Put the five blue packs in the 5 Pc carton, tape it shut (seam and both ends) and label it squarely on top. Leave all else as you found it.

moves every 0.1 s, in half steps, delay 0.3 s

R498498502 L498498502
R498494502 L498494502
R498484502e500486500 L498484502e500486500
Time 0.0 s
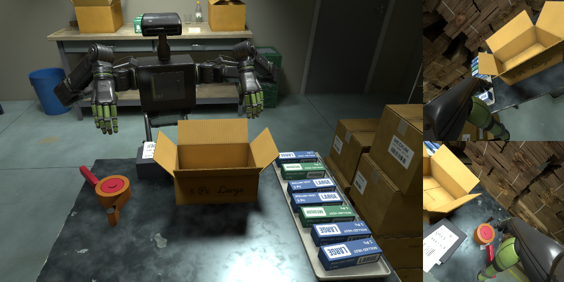C532 R414615467500600501523501403096t515488623i521606624m504606625r487607622l472604602e356612520 L530624508501600500477500597096t515512623i521394624m504394625r487393622l472396602e564615584

R500470502e500472500 L500470502e500472500
R500456502e502460500 L500458502e500462500
R500448502e504456500 L500450502e498458496
R498450502e504456500 L498448502e498456496
R498460502e500462500 L498456502e500460498
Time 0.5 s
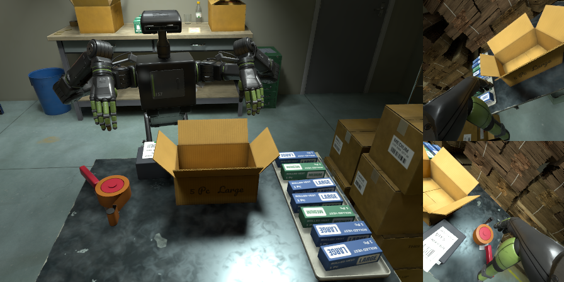C532 R414610467500600501523501403096t515488623i521606624m504606625r487607622l472604602e356609520 L530620508501600500477500597096t515512623i521394624m504394625r487393622l472396602e564612584

R498460502e500462500 L498458502e500460498
R500456502e500460500 L498456502e500460500
R500460502e500462500 L500460502e500462500
R500462502e500464500 L500462502e500462500
R498460502e500464500 L500462502e500462500
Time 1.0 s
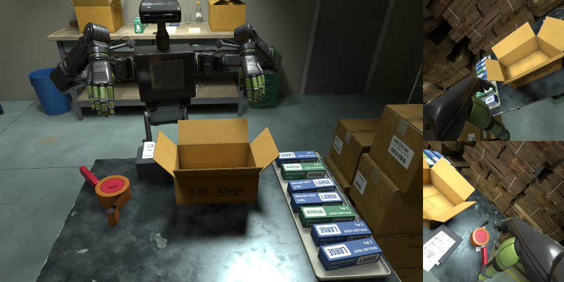C532 R414598467500600501523501403096t515488623i521606624m504606625r487607622l472604602e356597520 L529607508501600500477500597096t515512623i521394624m504394625r487393622l472396602e563601584

R498458502e500462500 L498458502e500462498
R498456502e500458500 L498456502e500458498
R498456502e500458500 L498454502e500456500
R498460502e500462500 L498460502e500460500
R498470504e496468500 L498470502e502468502
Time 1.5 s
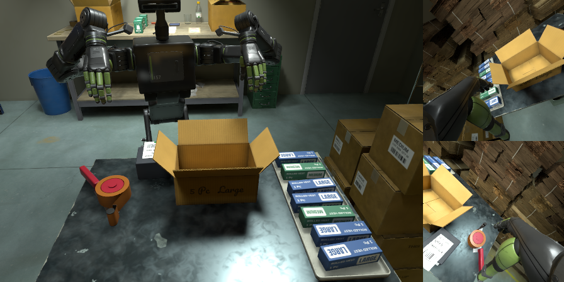C532 R415587467500600501523501403096t515488623i521606624m504606625r487607622l472604602e356586520 L530596508501600500477500597096t515512623i521394624m504394625r487393622l472396602e563590584

R500484504e496482500 L500484502e502480502
hold
L498500502
R498496502
R498496502
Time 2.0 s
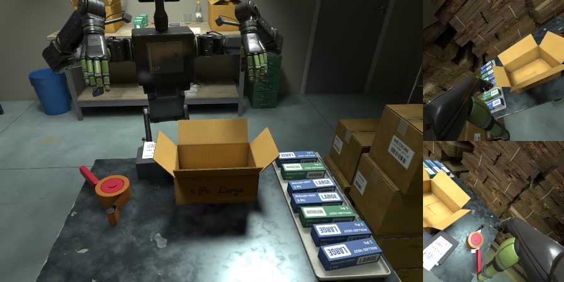C532 R415580467500600501524501403096t515488623i521606624m504606625r487607622l472604602e356577520 L530589508501600500477500597096t515512623i521394624m504394625r487393622l472396602e564580584

hold
B503501499
B510504496
B519508493
B528512490
B537515487
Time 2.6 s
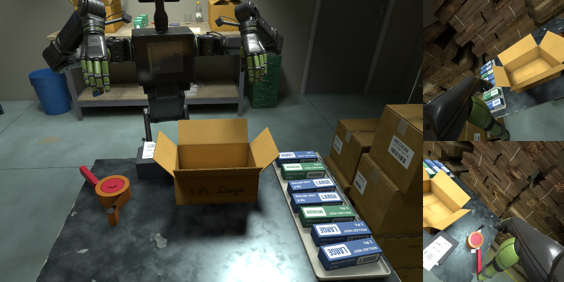C532 R414580467500600501523501403096t515488623i521606624m504606625r487607622l472604602e356577520 L529589508501600500477500597096t515512623i521394624m504394625r487393622l472396602e564580584

B544518484
B548520482
B552521481
B554522480
B555522479
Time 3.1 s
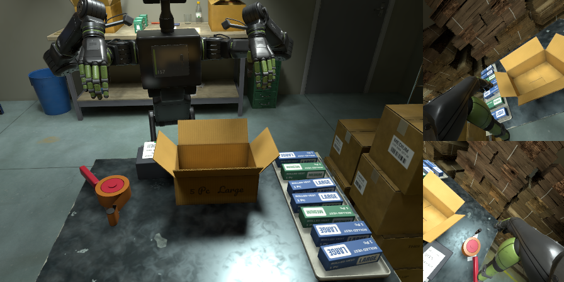C532 R418580454500600501519501402096t515488623i521606624m504606625r487607622l472604602e362577509 L535589489501600500481500598096t515512623i521394624m504394625r487393622l472396602e573580564

B554522479
B552521481
B547519483
B542517485
B536515487
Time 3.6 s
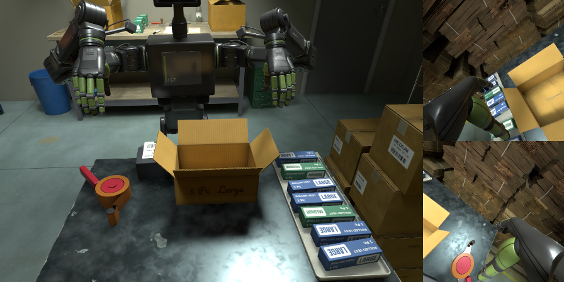C532 R424580429500600501512501401096t515488623i521606624m504606625r487607622l472604602e372577488 L543590455501600500489500599096t515512623i521394624m504394625r487393622l472396602e586580527

B528512489
B519508492
B510504496
hold
hold
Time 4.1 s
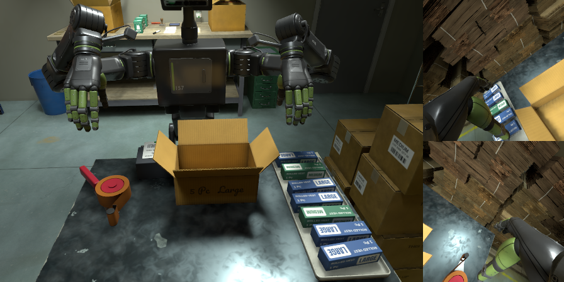C532 R428580410500600501506501400096t515488623i521606624m504606625r487607622l472604602e378577473 L548590430501600501494500600096t515512623i521394624m504394625r487393622l472396602e595580500

hold
hold
hold
hold
hold
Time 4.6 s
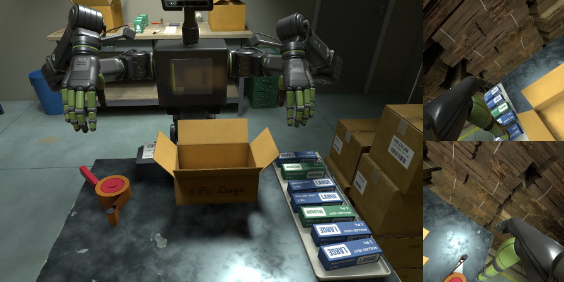C532 R427580410500600501505501400096t515488623i521606624m504606625r487607622l472604602e379577471 L548589429501600500495500600096t515512623i521394624m504394625r487393622l472396602e596580497

hold
hold
hold
Lm500501500
Li498500500m500515500r500508501l500501501
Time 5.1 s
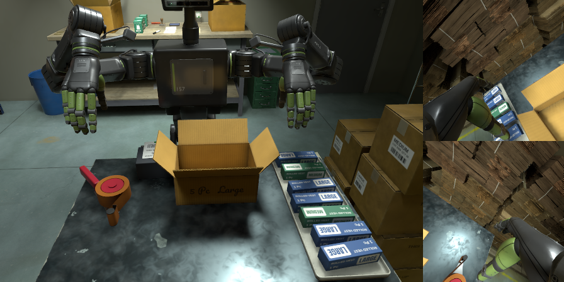C532 R428580409500600501505501400096t515488623i521606624m504606625r487607622l472604602e379577471 L548589428501600500495500600096t515512623i521394624m504394625r487393622l472396602e596580497

Li496500500m500547485r500538496l502520507
Li495500500m501556465r502563471l505552499
Lm502544453r502555450l507563472
Li498500500m502519463r502529454l505543453
Lr501507474l502516460
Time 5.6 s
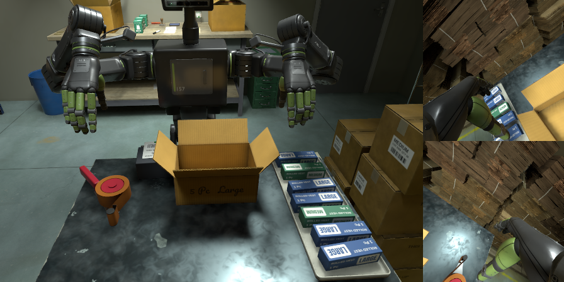C532 R428580409500600501505501400096t515488623i521606624m504606625r487607622l472604602e379577471 L548589428501600500495500600087t515512623i518395624m504425620r487417622l473407607e596580497

Lr501501493l500501483
Lm500501498r501500498l501500497
Rt500511501i500489501m500488500r500488500l500491504 L502502508t500489501i499511501m500500499r500499495l501499496
L509508518
Rt500513501i500487501m500488500r500489500l500493504 L520518535502500502500t500487501i500513501
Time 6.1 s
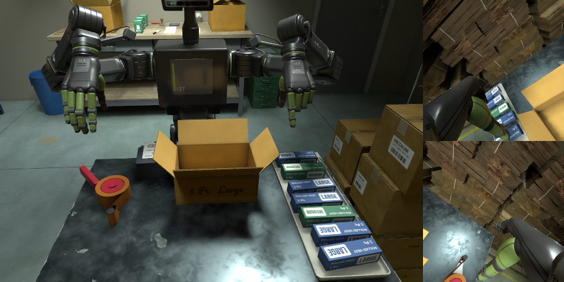C532 R428580409500600501505501400096t515488623i521606624m504606625r487607622l472604602e379577471 L548589428501600500495500600072t515512623i516395624m506456575r490461571l478462563e596580497

Rt500512500i500489500m500488500r500489500l501494503 L531530552t500488500i500513500
Rt500513500i500488500m500488500r500488500l501483503 L540542568502498502500t500496501i500504501
Rt500512500i500490500m500488500r500488500l501482502 L545546578504498502500t500486500i500513500m500500498r500500498l500500499
Rt500511500i500489500m500488500r500488500l500488501 L547548581504500502500t500496500i500503500m500501500r501500500l500501500
Rt500510500i500488500m500488500r500488500l500490500 L547550579504500502500t500499499i500502499m500500501r500500501
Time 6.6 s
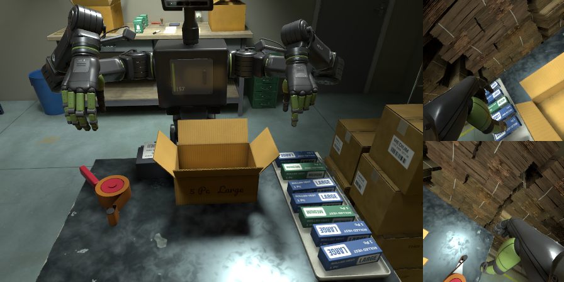C532 R427580409500600501505501400070t515504625i521588626m504589625r488590622l472594607e379577471 L553595436500600501495499600046t515496624i515413625m506456574r490460566l479461559e600583504

Rt500509500i500488500m500488500r500488500l500488500 L547550579504500504500t500499500i500501500m500500501r500500501l500500501
Rt500509500i500488500m500488500r500488500 L547550581504500504500t500499500i500499500
Rt500510500i500494500m500495500r500494500l500496500 L547550579504500502500t500498500
Rt500502500m500498500r500495500l500499500 L545550578504500502500
Rt501507498i500494498m500497499 L542556572506498502500e483490615
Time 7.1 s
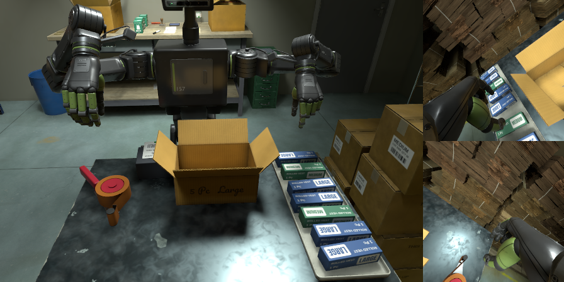C532 R428580409500600501505501400036t515520625i521571626m504571626r488571622l473570609e379577471 L566609458497600505494495600038t515491625i515418625m506456574r490460566l479461559e610587534

Rt500503500i500498500m500498500 L538566564506498504500
Rt501509498i500495499m500498499 L529578548504500504500
Rt501514496i500493498m500497499 L520588533504500504500
Rt500501500i500499500m500499500 L511592517504498504500
Rt499495502i500504501m500500501 L506590508504498502500
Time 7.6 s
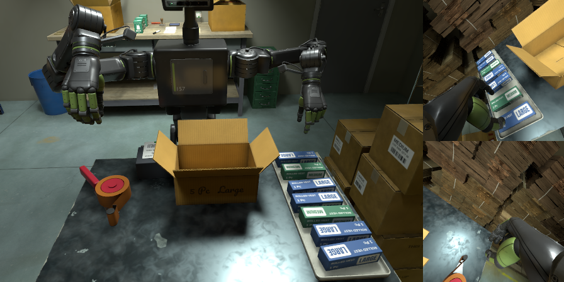C532 R428580409500600501505501400020t515529624i521563625m504565625r488565622l473567609e379577471 L578626477494599509494491599038t515489624i515417626m506456574r490460566l479461560e607584567

L502572504504500502500
L500548502
L500526500
L498510500
hold
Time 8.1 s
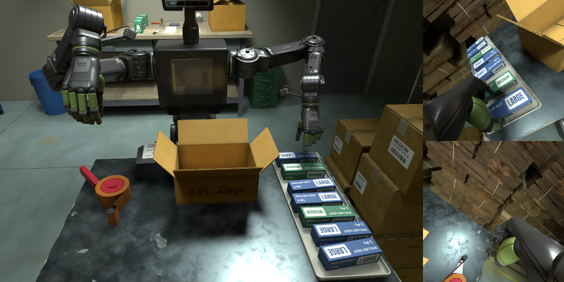C532 R428580409500600501505501400019t515530624i521564625m504564626r488565622l473567609e379577471 L580649481491599513494486599038t515489624i515417626m506456574r490460566l479461560e605581571

hold
hold
hold
L498496502
R496498502 L498494502
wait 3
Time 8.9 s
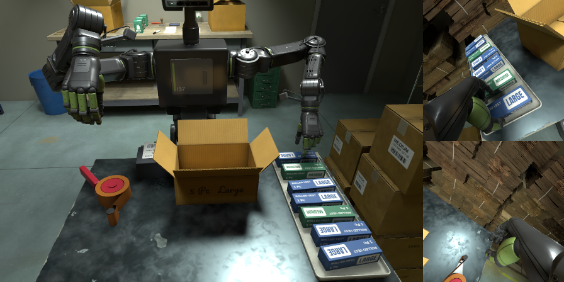C532 R428580409500600501505501400020t515530625i521564625m504564626r488565622l473567609e379577471 L580652481491599513494486599038t515489624i515417626m506456574r490460566l479461560e606581570

L494514502502498500500
L492530502
R498498502 L492538502500500502500e505508490
L496538502e503510488
L498528500
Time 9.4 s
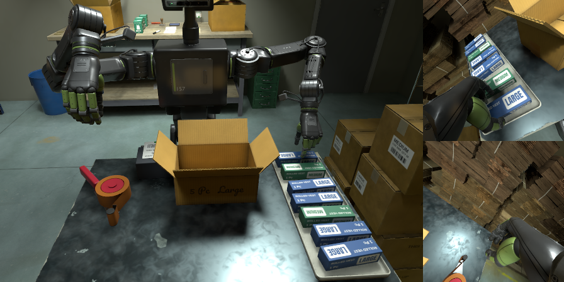C532 R427580409500600501505501400020t515530625i521564625m504564626r488565622l473567609e379577471 L580654481491599514493486599038t515489624i515417626m506456574r490460566l479461560e606581569

L498516502
L498504502
hold
hold
L498500502
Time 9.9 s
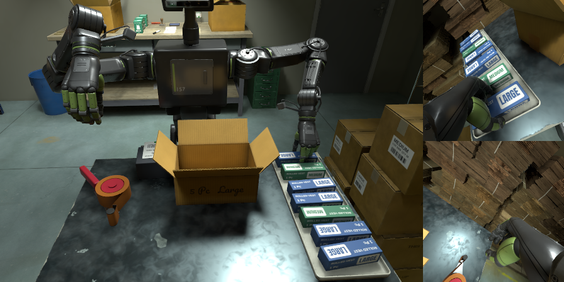C532 R428580409500600501505501400020t515530625i521564625m504564626r488565622l473567609e379577471 L579662482490599514493486599038t515489624i515417626m506456574r490460566l479461560e607583566

L498502500t500496500i500505500
L498502500
hold
Lt500496500i500505500
Li500505500
Lt500496500i500505500
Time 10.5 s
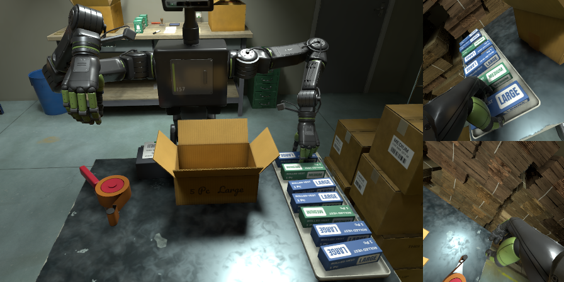C532 R428580409500600501505501400020t515530625i521564625m504564626r488565622l473567609e379577471 L579663482490599514493486599033t515486624i515421626m506456574r490460566l479461560e607583566

Lt500501500i500502500
Lt500496499i500504499m500500499r500500499l500500499
L498496502t500493499i501508499m500500497r500500497l500500497
L498484502i501507499l501500497
L498466502t500492499i501508499m500500497r500500497
L498444502500504500500m500500497r500500497l501499498
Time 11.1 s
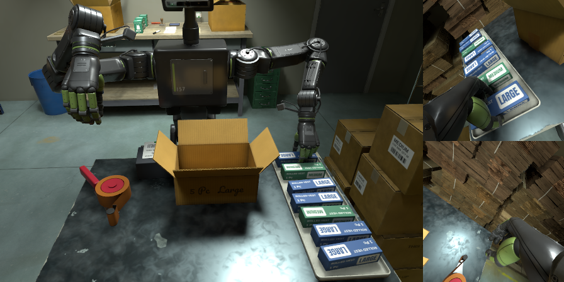C532 R428580409500600501505501400020t515530625i521564625m504564626r488565622l473567609e379577471 L579663482490599514493486599028t515484624i515425625m506456574r490460566l478461559e607583566

L498426502500510500500m500500497r500500497l500500498
L498414502500518500500m500500497r500500497l500500498e493502522
L496412502500526500500m500500497r500500497l500500498
L496414500500534500500
L494420500502536500500m500500497r500499498l500499498
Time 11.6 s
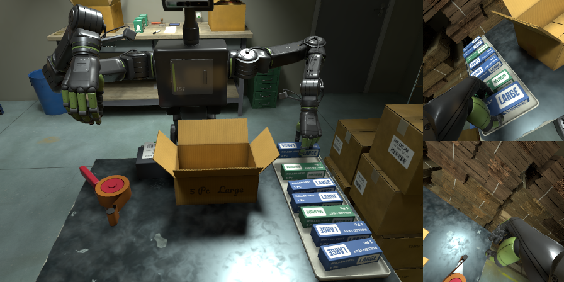C532 R428580409500600501505501400020t515530625i521564625m504564626r488565622l473567609e379577471 L579649482491599514498486599027t515483624i515426625m506456569r490460561l479460555e606581570

L490424497500538500500
L484428495500538500500
L477434491500538500500t501493500m500499499r499499499l500499499
L469442486500538500500
L455452479500538500500
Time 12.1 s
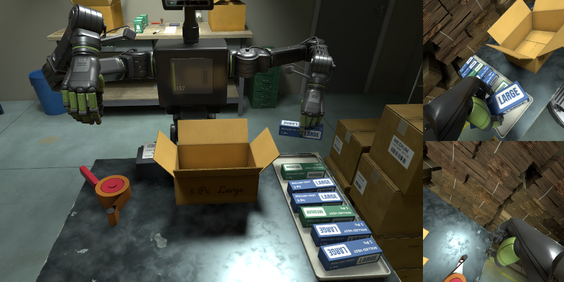C532 R428580409500600501505501400020t515530625i521564625m504564626r488565622l473567609e379577471 L578628481496599516530486594027t515483624i515426625m506456565r490459558l478459553e606583570

L440460473500536500500
L428468466500536500500
L420476461500536502500
L416480461500536502500
L418484463500536500500
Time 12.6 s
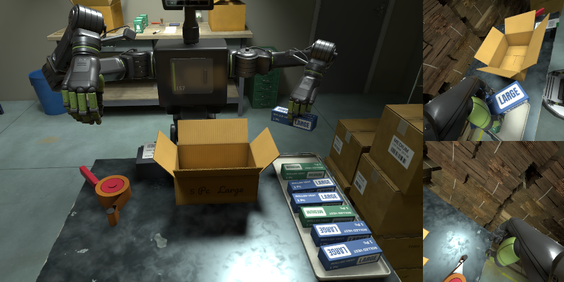C532 R428580409500600501505501400020t515530625i521564625m504564626r488565622l473567609e379577471 L567614475502599516561486578027t515483625i515426625m506455564r490459557l478458552e610585553

L418488463500538500500
Re500502500 L420492463500538500500e472502395
L424498464500536500500
L426504466498536502500
L430514468498536502500
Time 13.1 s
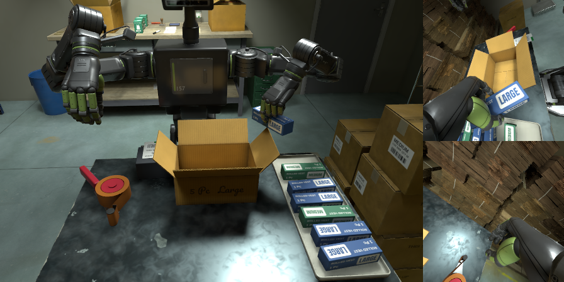C532 R428580409500600501505501400020t515530625i521564625m504564626r488565622l473567609e379577471 L544611463507599516584486552027t515483625i515426625m506455564r490459557l478458552e608588523

L434518470500536500500
L440520473500534500500
L449520477498530502500
L463514484498522502500
L477508491500514500500
